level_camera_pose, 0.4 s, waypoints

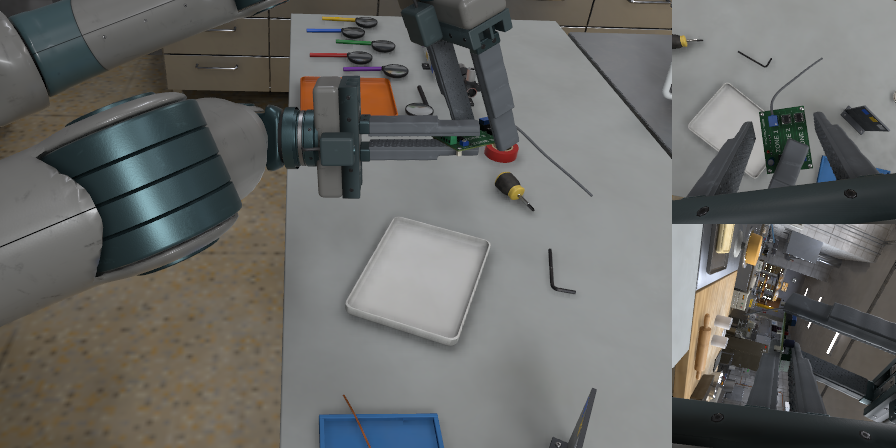R 161 358 631, 99 -10 -9, -9 -98 17, 11. L 180 353 651, 40 92 -2, 40 -19 -90, 72. Camera 652, 3 61 79, 100 -4 0
R540590408599490491491402517011 L545588413540592498540481410072

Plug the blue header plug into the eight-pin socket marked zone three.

R540589408599490491491402517000 L545585414525597491540482410072
